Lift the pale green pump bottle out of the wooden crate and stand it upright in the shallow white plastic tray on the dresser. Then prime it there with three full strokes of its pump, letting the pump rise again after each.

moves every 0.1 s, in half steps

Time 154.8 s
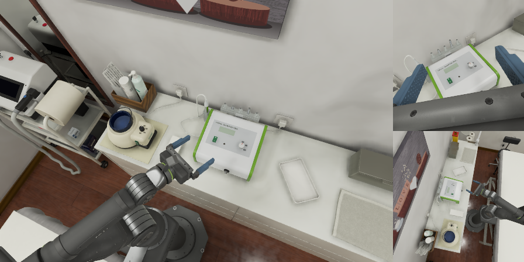C562 R493675325572530563567494426110

R500500500500500500460
R499500502498498501500
R498502507497496503500
R494506516495492505500
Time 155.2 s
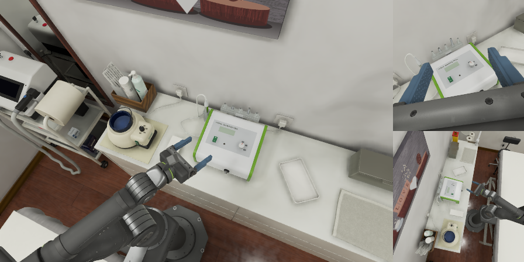C562 R492675326570532564569494428079

R487508528492484508500
R481510538491476511500
R479510543491470513500
R478510548491466513500
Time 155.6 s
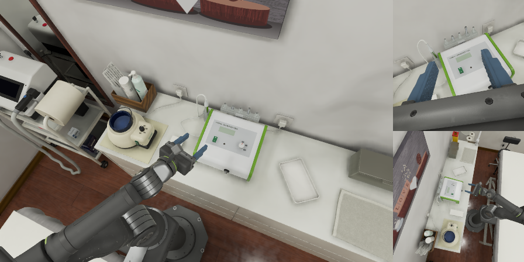C562 R488677334554542573581496442070

R478512548494466510500
R478512548496464509500
R479510543500464508500
R479512545502462506500
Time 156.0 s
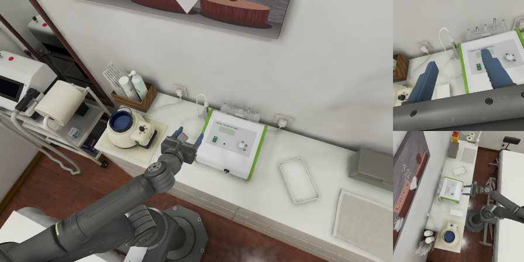C562 R484680344530546583594501466070

R477514546502462506500
R476514548504462505500
R472516551503462503500
R468516558503462503500
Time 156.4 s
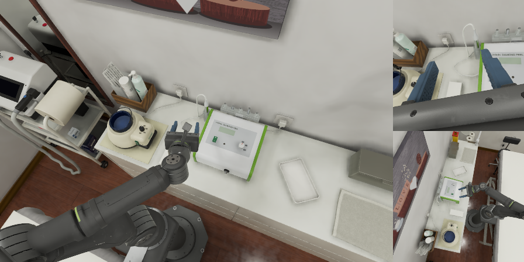C562 R478683355504545589600504493070

R461516562505464503500
R456518568504464501500
R450518574502462499500
R445520579499462498500
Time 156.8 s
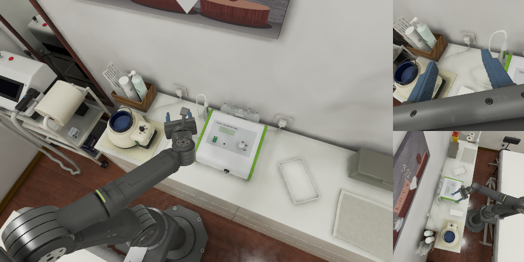C562 R468687371479543588598504521070

R440522583499464498500
R436522586499464496500
R438520583499466496500
R436522586499468496500
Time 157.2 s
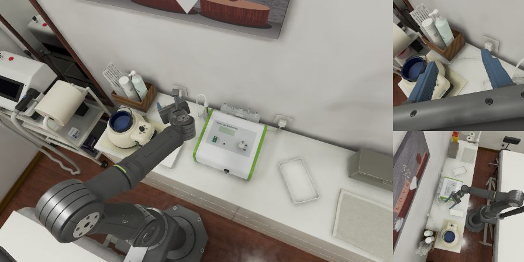C562 R455691389458545579589502546070

R434524586496470495500
R434524586496470495500
R437524581497472497500
R439526581497472497500
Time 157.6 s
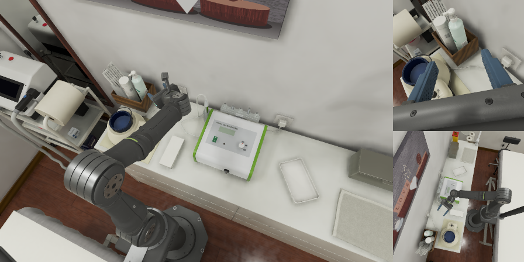C562 R440697407443549567577501564070

R438528583496472495500
R441530580496472495500
R440532583496472495500
R441534580499472496500
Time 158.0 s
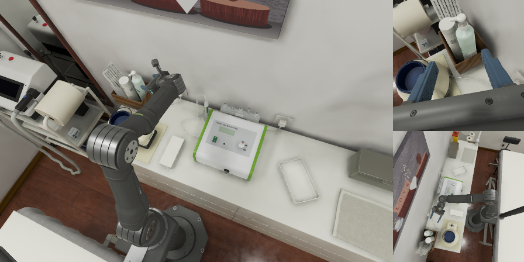C562 R427703425433553552561500579070

R441536580499472496500
R449534572497476497500
R456532560497480497500
R470524543499486498500
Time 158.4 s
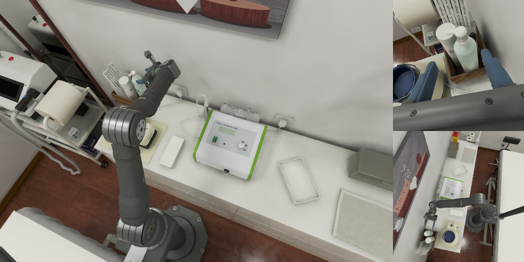C562 R417711440426555538546500589070

R479516531500490500500
R489506513
hold
R500500500
hold
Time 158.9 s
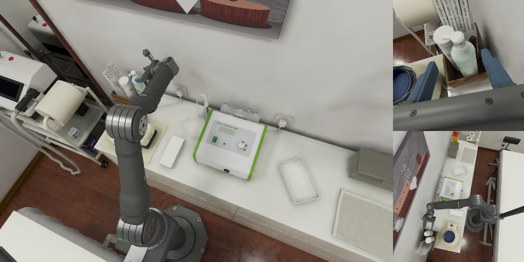C562 R414712443425555536543500590070

hold
R499504502
R493512504
R482530511
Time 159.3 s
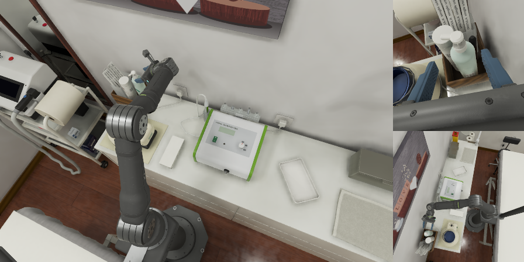C562 R413714443425555536543500590070

R471548516
R464560520
R460564519
R464560518
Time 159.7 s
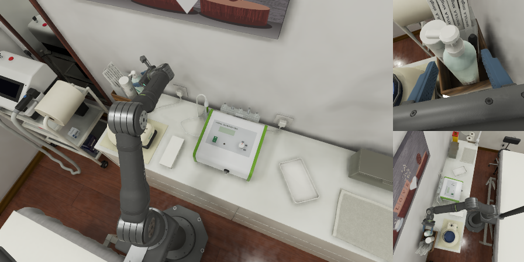C562 R405727448425555536543500590070

R471548514
R480534510
R486524508
R491516505
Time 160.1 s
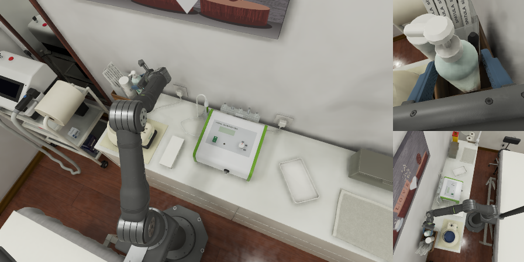C562 R401734450425555536543500590070

hold
hold
R500500500499500498492
hold
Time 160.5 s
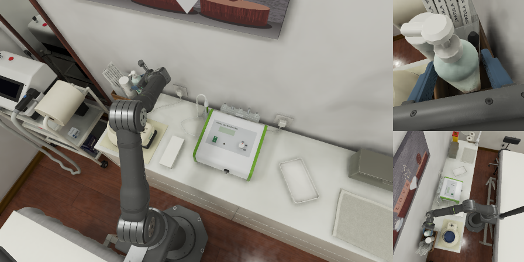C562 R401735450425556536543500590070

hold
R500500500500500500492
hold
R500500500500500500492
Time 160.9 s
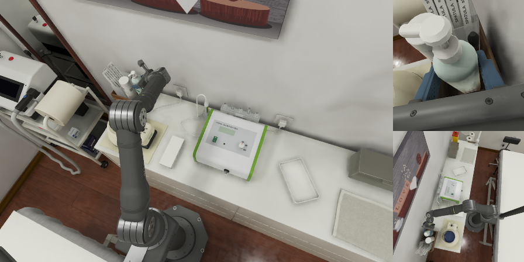C562 R401735450425556536543500590056

hold
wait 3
R500490500
R500478500
R500456500
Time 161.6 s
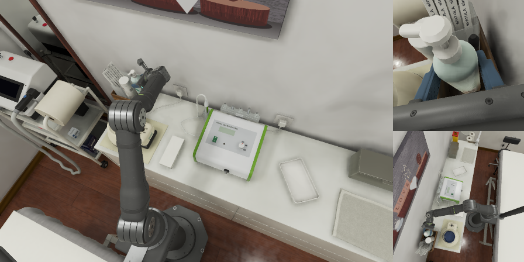C562 R401732450425556536543500590056

R500440500
R502416499
R502404499
R502402499
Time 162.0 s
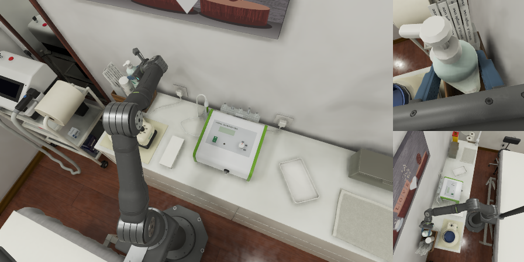C562 R401714450425556536543500590056

R500412500
R501424498
R503434495
R508444490
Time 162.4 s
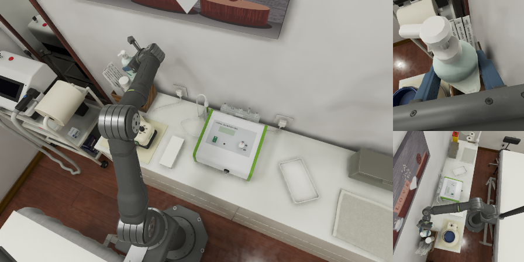C562 R402698449425556536543500590056

R512450484
R519456478
R521460471
R524466466
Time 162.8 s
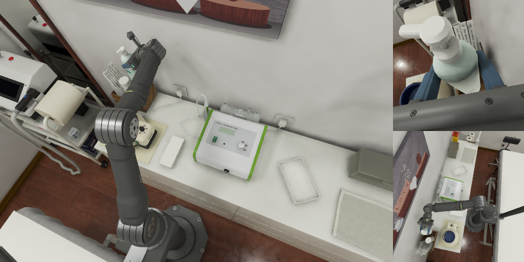C562 R405690444425556536543500590056

R527472464
R521480471
R514488482
R508494492
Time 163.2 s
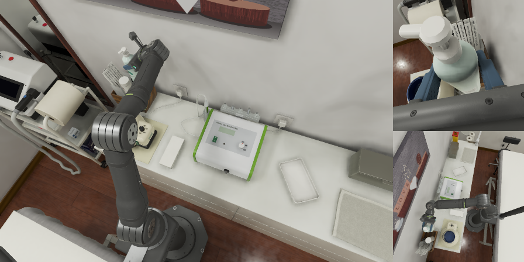C562 R410686438425556536543500590056

hold
hold
hold
R509498494
R521498484500504500500
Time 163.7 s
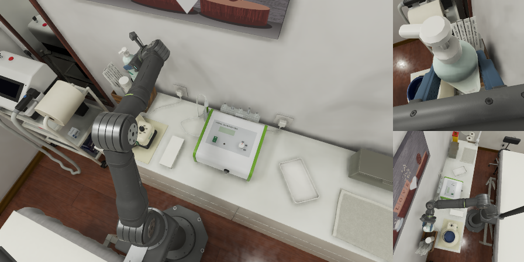C562 R410686438425556536543500590056

R538496471500508500500
R553496459500512500500
R571498448500516500500
R581498439499520498500
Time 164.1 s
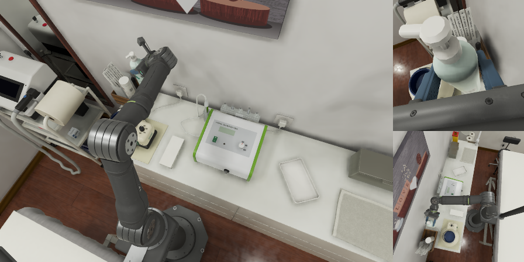C562 R421686429429556542551500586056

R587496433499522498500
R585496433498522499500
R590496434498524499500
R588498436498524499500
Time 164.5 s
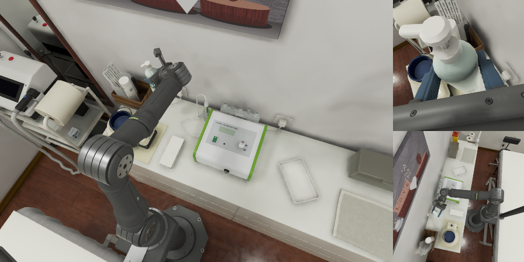C562 R441686415438558553565500576056

R588498436499526498500
R590498436499528498500
R590498436498528499500
R593498437498526501500
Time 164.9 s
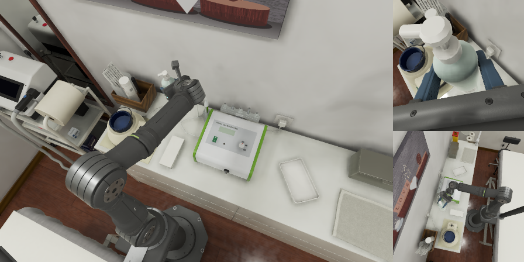C562 R460686401451559564579500561056

R593498439500528500500
R598498440500530500500
R596498441499530498500
R596500443498528501500
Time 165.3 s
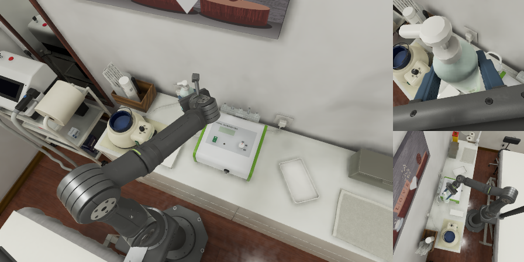C562 R480686388466559573590500543056

R598498442500530500500
R599500444500530500500
R600500442500530500500
R601502445500530500500
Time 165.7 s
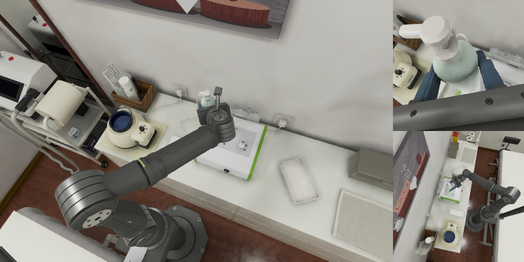C562 R502686375482559578598500522056

R602500447500530500500
R604500447500532500500
R602502447500530500500
R606502446502530499500
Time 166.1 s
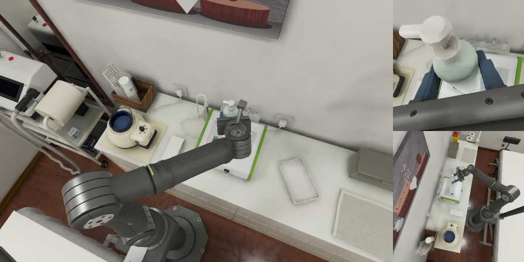C562 R523686363500559580600500500056

R608500448502530499500
R602500449500530500500
R604500449500530500500
R606502446502530499500
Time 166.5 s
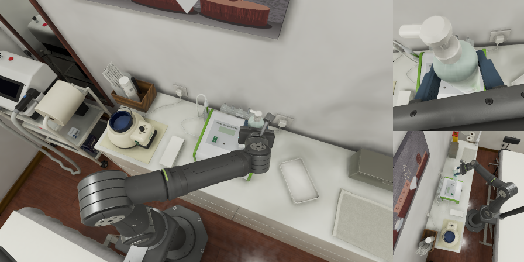C562 R546687352518559579597500478056

R606502446502528499500
R604502447502528499500
R602500447502526499500
R602502447502526499500
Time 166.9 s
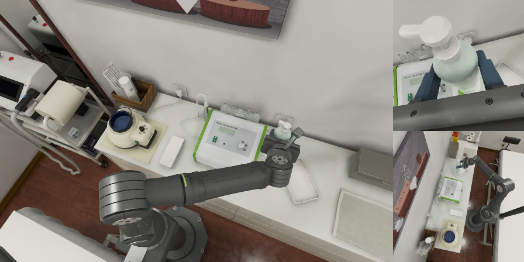C562 R568688340534558574591500458056

R601510445502526499500
R596518449501524498500
R591530452501522498500
R582542457502520499500
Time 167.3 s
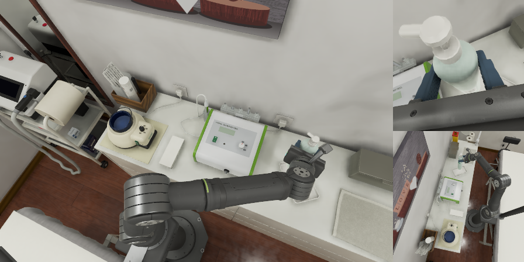C562 R589692328547557567582500443056

R569558463502520499500
R556572470502518499500
R542588478502512499500
R527596486500506500500
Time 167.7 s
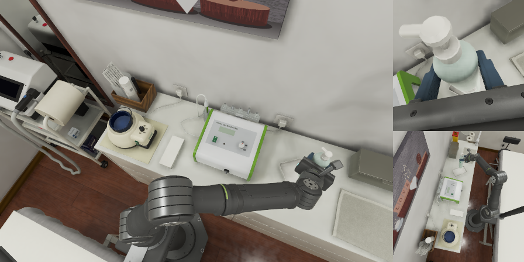C562 R602707321555556562574500433056

R513592494500504500500
R504576499
R498554501
R498532501
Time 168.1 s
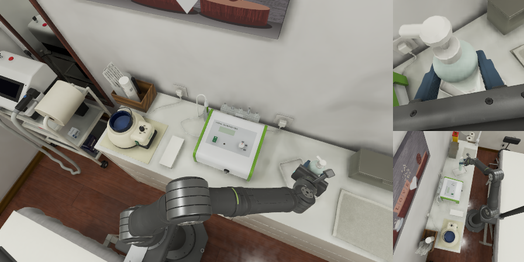C562 R603724320557556561573500432056

R498512501
hold
hold
hold
R502504499
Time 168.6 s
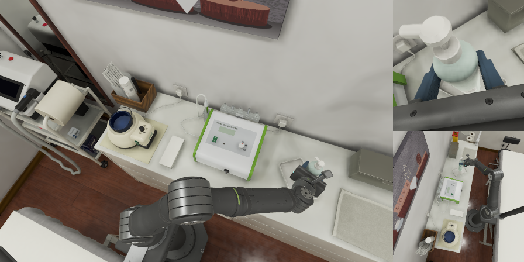C562 R603726320556556561573500432056

R504512501
R507522502
R507528502
R506530500
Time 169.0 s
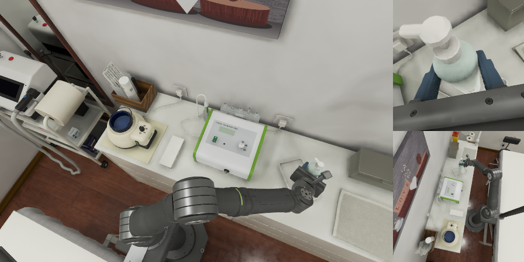C562 R605731321556556561573500432056

R504526501
R500520500
R500514500500500500521
R500506500
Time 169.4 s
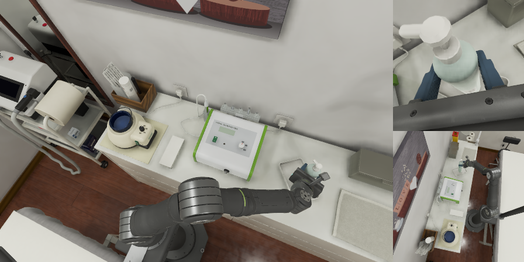C562 R605736321556556561573500432056

hold
hold
hold
hold
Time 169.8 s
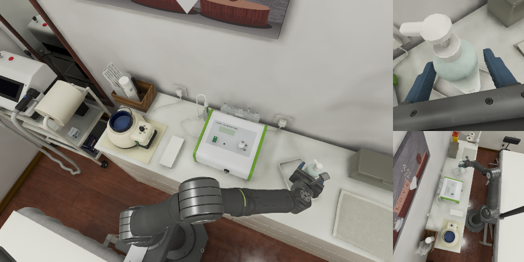C562 R605736321556556561573500432077

hold
hold
hold
R495496495
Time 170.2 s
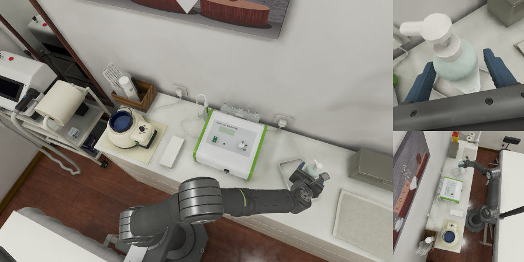C562 R605736321556556561573500432077

R489490489
R479478477
R471470469
R468466467
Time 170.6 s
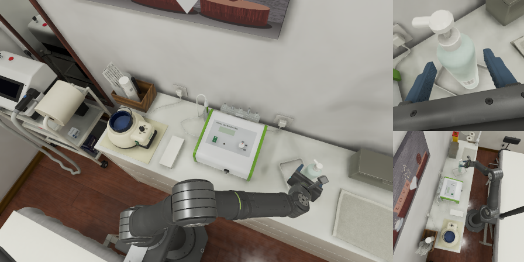C562 R601732317557556561573500432077

R471466469
R476462473
R480458479500500500460
R483458484500500500460
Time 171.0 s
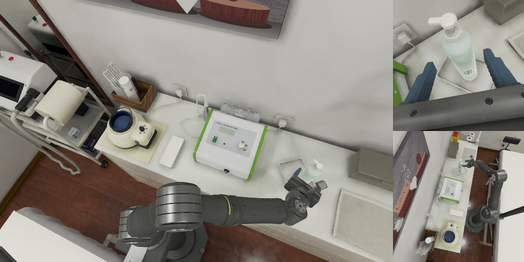C562 R595723311557555561573500432077

R489458491500500500460
R496452495500500500460
R502452499500500500460
R506456507500500500464
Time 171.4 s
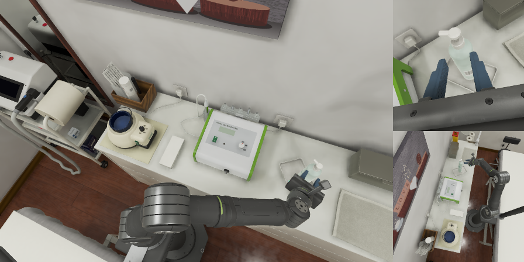C562 R594713309557555561573500432037

R510466514
R512478515
R512488513
R508496506
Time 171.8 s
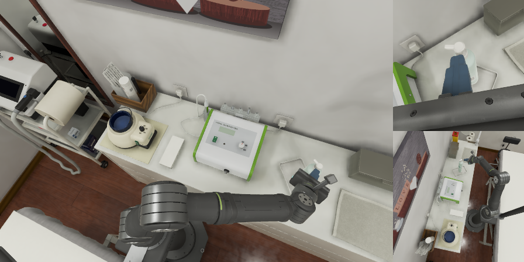C562 R597708312557556561573500432000

hold
R500500500
hold
R501500502
R506500507
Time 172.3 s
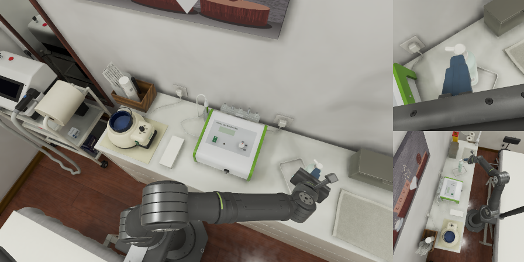C562 R597708313557555561573500432000

R513500511
R522500521
R527500530
R527504530
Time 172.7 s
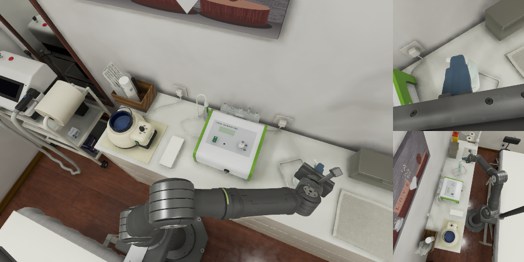C562 R602708318557556561573500432000

R522508521
R514516515
R506522509
R503526503
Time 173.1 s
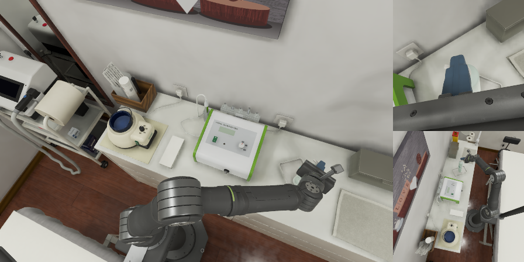C562 R605711320557555561573500432000

R502528499
R499540498
R498548501
R498550501
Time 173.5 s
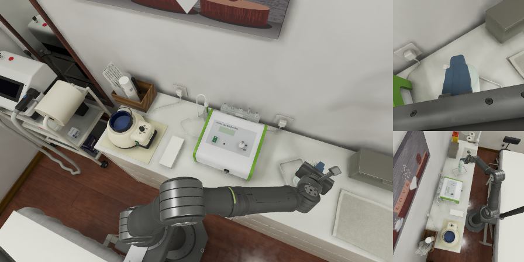C562 R605714320558553562573499432000

R498550501
R498548501
R499546502
hold
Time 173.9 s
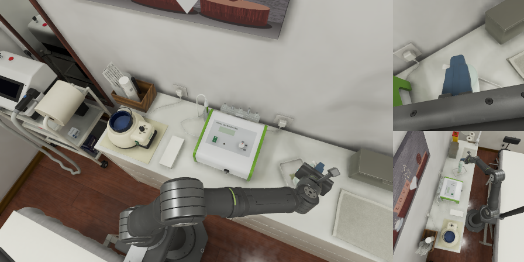C562 R605714320559552562573499431000

hold
hold
hold
hold
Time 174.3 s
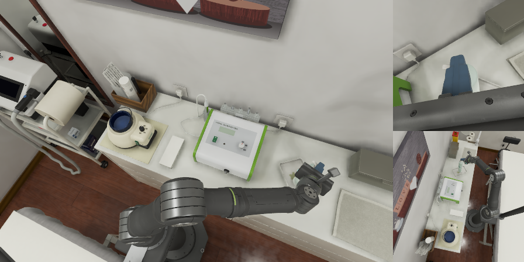C562 R605714320559552562573499431000

R497536503
R497526503
R499508502
R499496502
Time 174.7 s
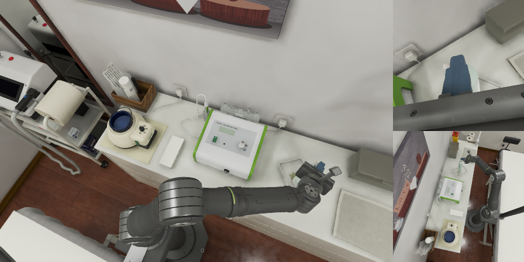C562 R605712320558553562573500432000

R499490502
R499486502
R500486500
hold
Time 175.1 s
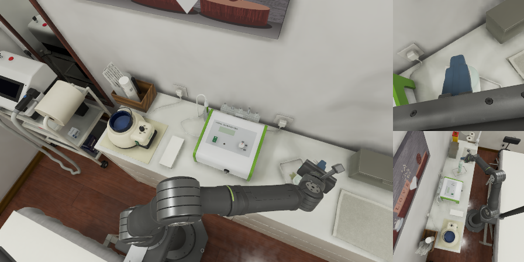C562 R605710320557555561573500432000

R500510500
R500522500
R500532500
R499540498
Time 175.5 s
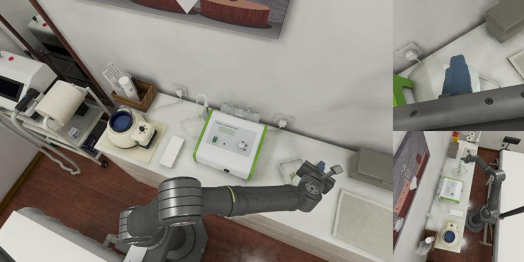C562 R605712320557554561573500432000

R500550500
R498552501
R499550502
R499548502
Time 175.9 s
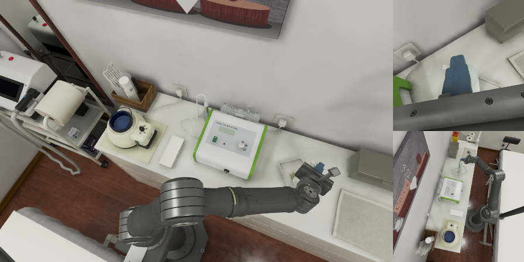C562 R605714320559552562573499431000

hold
R497546503
R497538503
R499526502
